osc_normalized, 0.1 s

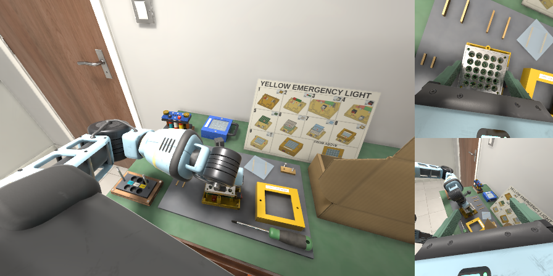R 376 -186 1349, 41 84 -35, 88 -25 41, 110. L 436 142 955, 44 15 -89, 29 -96 -1, 96. Base. Camera 130 39 1416, 67 35 -66, 46 -89 0

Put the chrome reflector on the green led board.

[0.000, 0.000, 0.000, 0.000, 0.000, 0.000, -1.00, -0.001, -0.003, -0.009, 0.000, 0.000, 0.000, -0.69, 0.000, 0.000, 0.000]
